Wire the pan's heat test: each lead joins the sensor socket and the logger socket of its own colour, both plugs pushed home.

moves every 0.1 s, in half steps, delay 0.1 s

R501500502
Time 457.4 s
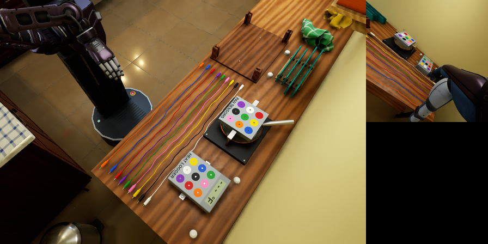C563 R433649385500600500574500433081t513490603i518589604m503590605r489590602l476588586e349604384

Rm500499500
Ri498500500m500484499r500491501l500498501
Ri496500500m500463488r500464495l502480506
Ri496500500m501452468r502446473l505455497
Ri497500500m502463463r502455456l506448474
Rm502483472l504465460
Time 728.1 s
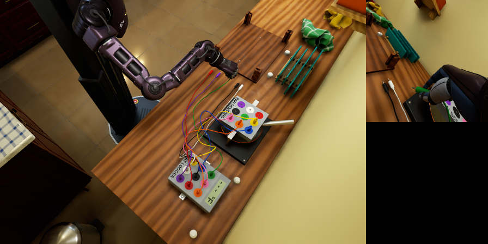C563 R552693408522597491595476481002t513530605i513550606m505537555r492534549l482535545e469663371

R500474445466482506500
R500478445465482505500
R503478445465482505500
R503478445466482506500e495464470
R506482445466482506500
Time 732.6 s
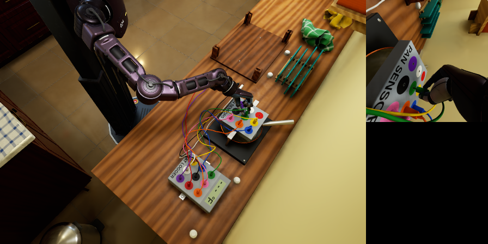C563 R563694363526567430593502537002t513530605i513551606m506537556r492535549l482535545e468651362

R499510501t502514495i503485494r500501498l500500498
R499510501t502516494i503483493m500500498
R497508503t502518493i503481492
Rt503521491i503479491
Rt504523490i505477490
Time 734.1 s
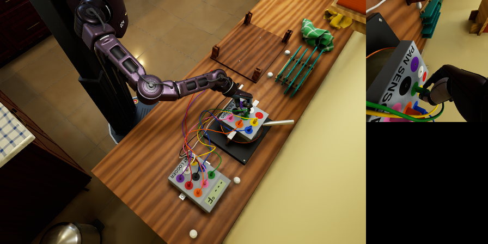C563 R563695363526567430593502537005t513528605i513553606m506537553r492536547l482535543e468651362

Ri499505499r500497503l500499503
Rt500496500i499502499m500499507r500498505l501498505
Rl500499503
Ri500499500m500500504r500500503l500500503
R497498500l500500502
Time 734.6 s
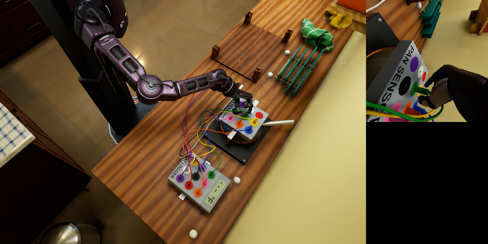C563 R563695363526567430593502537013t512522605i512558605m506536560r492534552l482533547e468651362

R500494489499500499500m500500502r500500502
R501490476497500497500e496488490
R499490469496500496500r500500502l501500501
R495494470497500494500
R494504483m499501501
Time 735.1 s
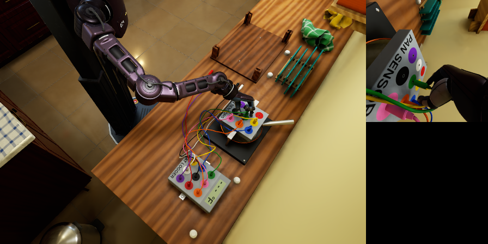C563 R563693358528564429593500537013t513522605i512557605m506536562r492533555l482533550e467650360

R496510493499500499500
R497516497
R500520500m500500501
R500524503t500499500
R500528506m500500502
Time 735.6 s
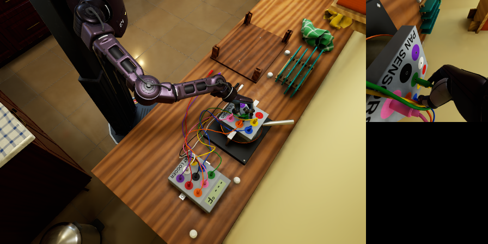C563 R563695357529564429593499537012t513523604i513557605m505537560r492533555l482533550e467651361

R499528504
R500524500
R500526500m500500504
Rm500501504
hold
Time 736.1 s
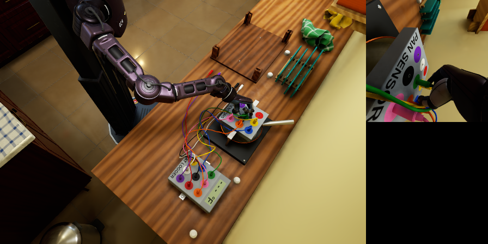C563 R563696358530564429593498537013t513522604i513557605m505537560r492533555l482533550e467652361

Rm500501505
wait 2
R501510499
R501496501m499500506
R503480514501502501500
R503468531506504500500m499500504
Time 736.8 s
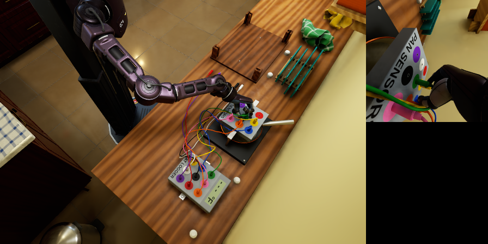C563 R563694359528565429593499537012t513522604i513557605m505536564r492533555l482533550e467651361

R496464541516508498500
R487468548525514497500m500500499
R478476548530516495500m500500497
R474482547532518495500t500501500i500499500
R471488547535518495500t501505499i501495499m500500497e491502492
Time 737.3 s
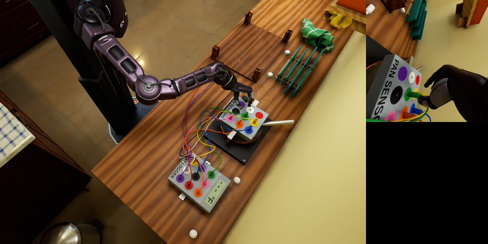C563 R560688370523578442596489524013t513522604i513557605m505537564r492533555l482533550e467651360

R470490549535518495500t500502500i500498500m500500499
R470490549534516494500t500505499i500496499m500500499
R471494547532516495500t500498500i500502500
R475500549534518497500t500504499i500496499
R480506553535518495500t500498501i500502501
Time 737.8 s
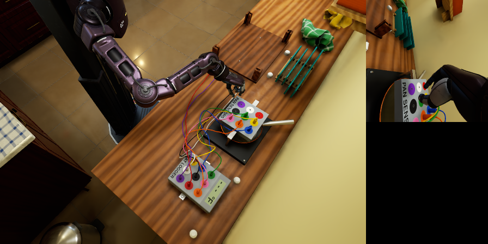C563 R552687384520592467598480503008t513525604i513554605m505537562r492533555l482533550e465653360

R485516553535518495500t500504500i500497500
R492522551532516495500t501508498i501493498m500500497r500500498l500500498
R499528547532516495500t500499500i500501500m500500501r500500501l500499500
R504532545534518494500i499503501m500500501r500500501l500500501
R506534542535518495500
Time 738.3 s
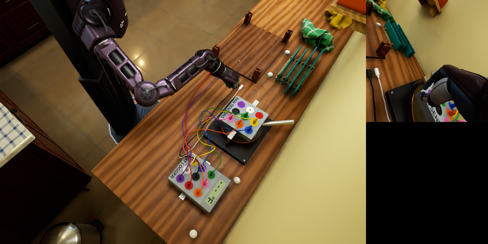C563 R551693397521598494596478481005t513527604i513552605m505537562r492533555l482533549e464662365

R509536542535516495500
R511538538534516494500
R512540537534518494500e496528527
R513540535534518494500
R515542537534518494500
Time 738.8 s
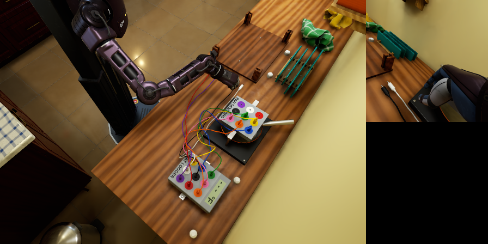C563 R555704408527594521590483459008t513525604i513554606m505537562r492533556l482533550e464670373

R516542535532516495500
R515542534532516495500
R515542531532516495500
R515542528531516494500
R516540527527514495500
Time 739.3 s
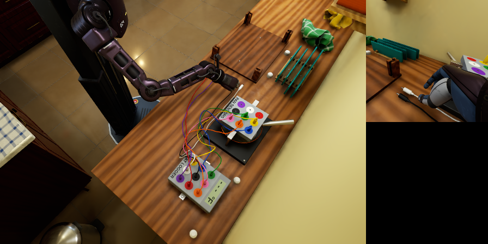C563 R560715417536583544582495443008t513525604i513554606m505537562r492533556l482533550e463678383

R515542525523512497500
R513538521514508497500
R512532514
R506518508
hold
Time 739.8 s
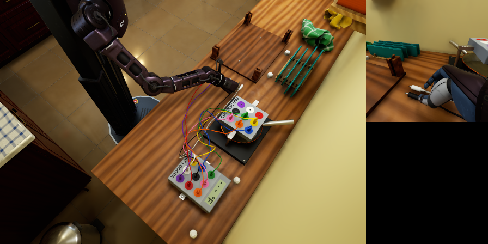C563 R563724421540577551578500438008t513525604i513554606m505537562r492533556l482533550e464681392

hold
hold
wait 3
R506508508500502500500
R512518517
R515520522500504500500
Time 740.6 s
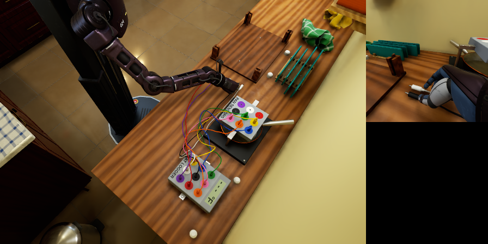C563 R564725422540577550578500437008t513525604i513554606m505537562r492533556l482533550e465681394

R515520522
R512522517
R506524511
R503522506
R500518503
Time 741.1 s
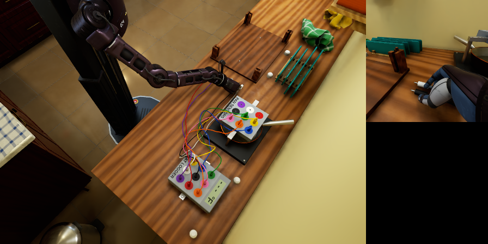C563 R567731426541577550577500436008t513525604i513554606m505537562r492533556l482533550e469679402

hold
hold
hold
Rt499504500i500495500
hold
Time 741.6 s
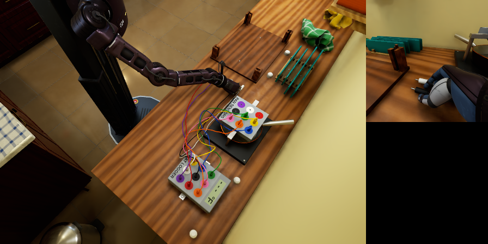C563 R568732426541576550577500436008t513525604i513554606m505537562r492533556l482533550e469679403

Ri500494500
Rt500504500i501493499
Rt499500500i501492499
Rt500503499i501494498
Rt500508497i501490496m500500498r500500498l500500498
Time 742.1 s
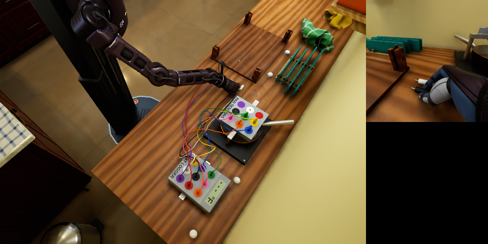C563 R568732426542576550577500436003t513528605i513550606m505537562r492533556l482533550e469679403

Rt500514495i502486494m500500497
Rr500500497
R497496503m500500497l501500498
R499486501m500500497r500500498
R499470501t501511496i502489496r500500498l501500498
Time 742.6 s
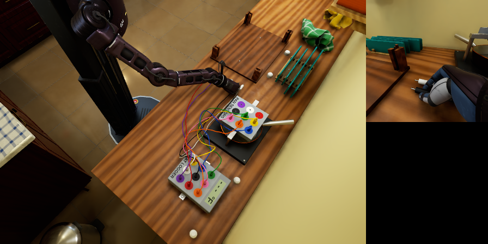C563 R568731426541577549577500436002t512529604i513549605m505537558r492533553l483533548e469680402

R499460501t501507498i501493498m500500497r500500498l500500498e497498475
R497472503t501505498i501494498r500500498l500500498
Rm500500498
Rt501506499r500501499l500501499
hold
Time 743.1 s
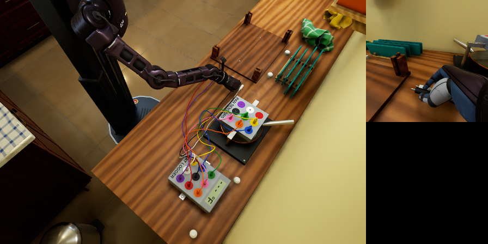C563 R568726426541577549577500436003t513528604i513549605m505537555r492533550l482533545e468679399

hold
hold
Rt501507498r499501499
R500500500
hold
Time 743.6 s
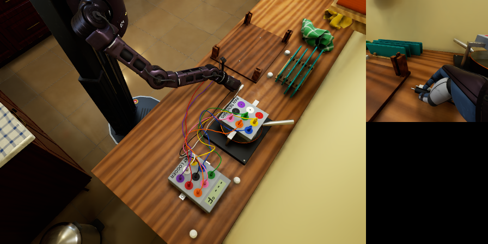C563 R568726426541577549577500436003t513528604i513549605m505537555r492535549l482534545e468679399

hold
hold
R496476496496500501500
R494456489490496502500
R494448483482490502500
R493450485475486503500
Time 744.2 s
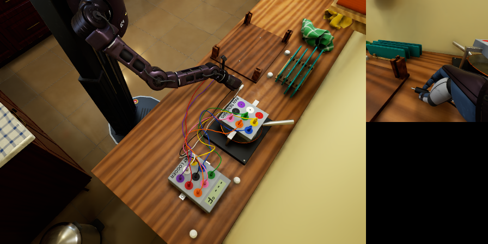C563 R567721424539579546578498438003t513528604i513549605m505537555r491535549l482534545e468678394

R490450485470484505500
R490448485468484505500
R488448480466482506500
R487448479466482506500e513466460
R483452478466482506500
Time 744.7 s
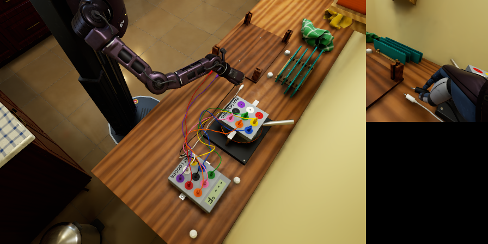C563 R564708418530591527587486453003t513528604i513549605m505537555r491535549l482534545e471672385

R481454476465482505500t501507498
R481456476466482506500i501494499
R478458474466482506500
R475462471466482506500i501494498
R473466471466482506500
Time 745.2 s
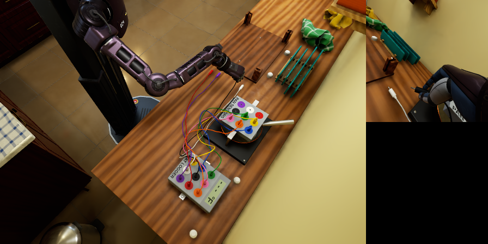C563 R559697410523597501594478473002t513529604i513550606m505537555r491535549l482534545e471664375

R471466469465482505500
R471470469466482506500
R471472467466482506500
R471476464466482506500
R472476462466482506500
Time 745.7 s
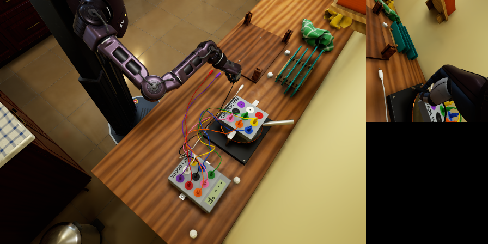C563 R552689400520595474598479497002t514529604i513550606m505537555r491535549l482534545e469658366

R477476461466484506500e488468466
R482480458465484505500
R488484455465482505500
R495488453466482506500
R505494452466484506500
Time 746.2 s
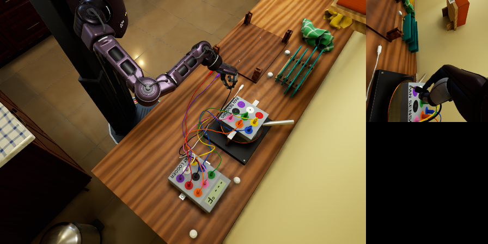C563 R547683387522583449597486519002t514529604i513550606m505537555r491535549l482534545e465651359

R515502456468484505500
R519508460469484506500
R519516463473486505500
R518518464477488503500
R514524471487492502500
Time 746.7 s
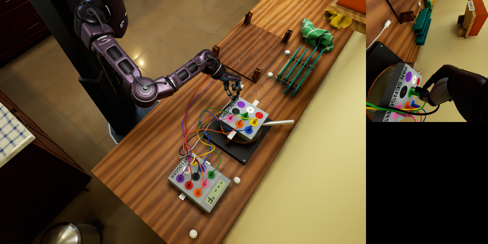C563 R552685375526568431594498534002t514529604i513550606m505537555r491535549l482534545e465649357

R510524479
R504516490499500499500
hold
hold
hold
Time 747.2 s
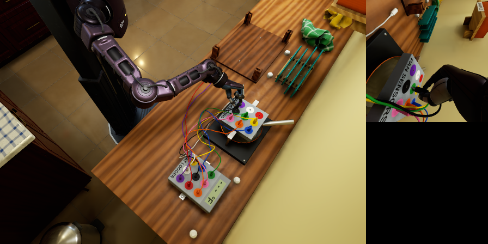C563 R554689370528565429593500536002t514529604i513550606m505537555r491535549l482534545e464650357

hold
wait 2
R499506501499498501500
R500512500497498503500
R500512500
R499508501
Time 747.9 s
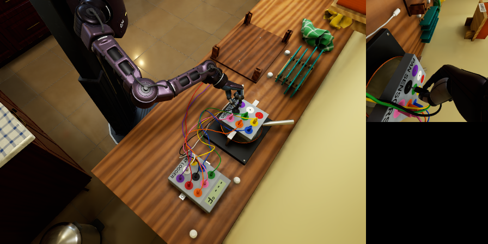C563 R554691370528564429593502537002t514529604i513550606m505537555r491535549l482534545e464651358

R497504503
R497504503
R499506501
R499506501
R499504501
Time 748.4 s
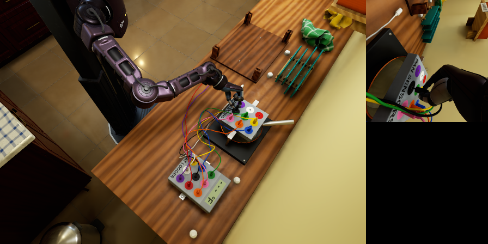C563 R554693370528564429593502537002t514529604i513550606m505537555r491535549l482534545e464652358

R497504503
hold
hold
R499500501t500507498i501493498
Rt500506498
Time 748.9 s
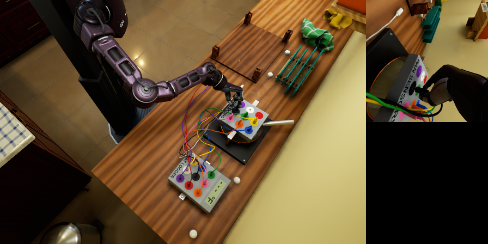C563 R554694370528564429593501537002t513529604i513550606m505537555r491535549l482534545e464652358

Rt500509497i501491497
R499502501t501511496i502488496m500500499r500501499l500500499
R499506501i502489496
R499510501t501511496i502487496m500501498r500501498
R499510501t501513495i503485494l500501499
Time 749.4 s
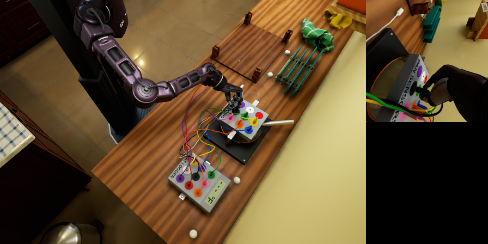C563 R554695370528564429593501537001t513530604i513550606m505537554r491536548l482534544e464653359

R499508501t501515494i503483493
R499508501t502517493i503480492
Rt503520492i504478491
Rt504521491i504476489
Ri500477489
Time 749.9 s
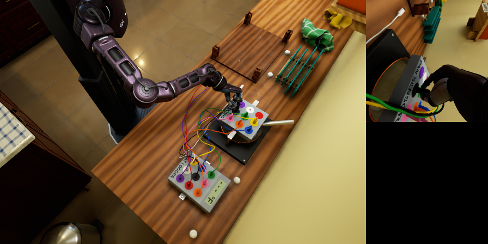C563 R554696371528564429593501537000t510531603i514548606m505538553r491536547l482535543e464653359

Rt507521490i503478489
hold
hold
R500498500
R500496500t503513495i502485494
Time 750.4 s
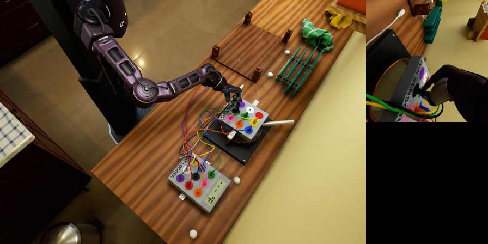C563 R554696371528565429593501537000t514534602i514545605m505538553r491536547l482535543e464653359

Rt500504499i500496499
Rt498498500i499503500
Rt498496500i499505500
Rt498493500i499507500
Rt499489501i499511500m500498503r500500501l500499503
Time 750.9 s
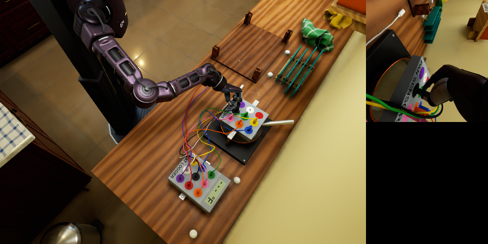C563 R554696371527565429593502537000t513531602i514549605m505538553r491536547l482535543e464653359

Rt499488502m500499503r500498505
Rt500494502i499505501m500499506r500499504l500499503
R499496501m500500505
R501490490m500500505r500499503l501498503
R501486476500500497500m500500502
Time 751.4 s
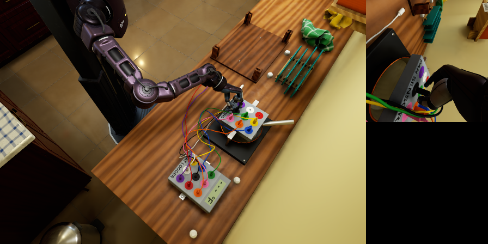C563 R554695370528564429593502537013t513521604i513558606m505536560r492534552l481534547e464653359

R498488468m500500502r500499503e490482482
R494494469m500500502l500500501e488486483
R495504482l500500501
R497512492r500500501
R499516496
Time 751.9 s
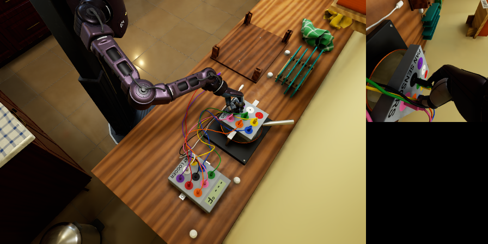C563 R554694364529564429593500537012t513523604i513557606m505537562r492533555l482532550e462651356

R499520499
R500524503t499498500m500500502
R500530506
R500530503
R500528500t500498500
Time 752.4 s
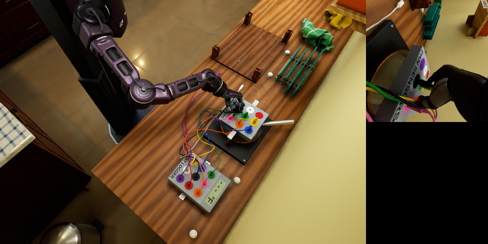C563 R554696365529564429593499537013t512522604i513557606m506536560r492533555l482532550e463652357

R499528499500500503500m499501504
Rm499501505
hold
Rt500499501
hold
Rm500500506
R501524499t501499500
R501512499
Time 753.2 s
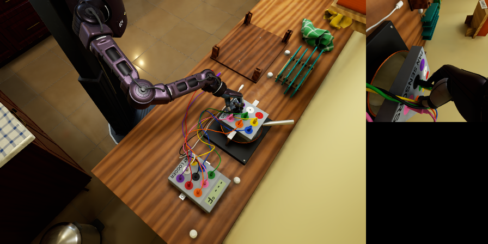C563 R554696365530564430593498537013t512522605i513557606m505537560r492533555l482532550e462652357

R501498501m500501507
R503482514500502503500
R503470531506504500500
R499466547516508498500m499501503
R491474555524512498500t500501500m499500500
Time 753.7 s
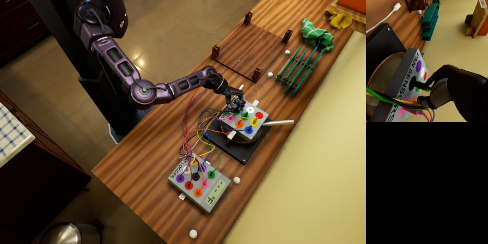C563 R555692369528567431594498535014t513521605i513557606m505537567r492533555l482532550e464651358

R490488560531516497500m500499499
R494502561534518497500i500498500m500500495e513510518
R500510561534516497500t500505499i500493498
R501512562534516497500t500501500i500498500
R501516562534516497500t500506499i500494499m500500498
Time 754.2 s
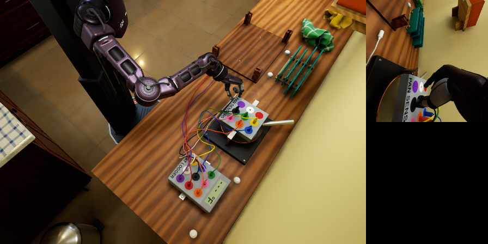C563 R553692385521584450597487520009t513523604i513553605m505537563r492533555l482532550e467654363

R504518562534518494500t500509498i501492498m500500497r500501498l501501498
R503520561534518494500t499500500i500501500m500499500r500501500l501501500
R498520559535516495500r500500501
R494520558534516497500m500500501
R488522558534516497500
